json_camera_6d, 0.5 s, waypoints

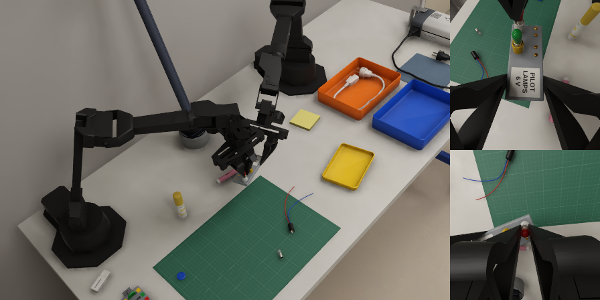R 50 59 1279, 15 71 69, -74 54 -39, 9. L 83 26 1351, -19 96 22, -86 -27 43, 45. Camera 1109, -11 -70 -71
{"right": {"position": [0.050, 0.059, 1.279], "rotation": [0.655, 0.453, -0.604, -0.740, 0.545, -0.394], "gripper": 0.009}, "left": {"position": [0.083, 0.026, 1.351], "rotation": [-0.472, 0.103, -0.876, -0.861, -0.269, 0.432], "gripper": 0.045}}

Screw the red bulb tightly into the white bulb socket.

{"right": {"position": [0.051, 0.059, 1.279], "rotation": [-0.309, 0.699, -0.645, -0.939, -0.117, 0.323], "gripper": 0.000}, "left": {"position": [0.084, 0.026, 1.351], "rotation": [-0.464, 0.114, -0.878, -0.866, -0.268, 0.423], "gripper": 0.035}}
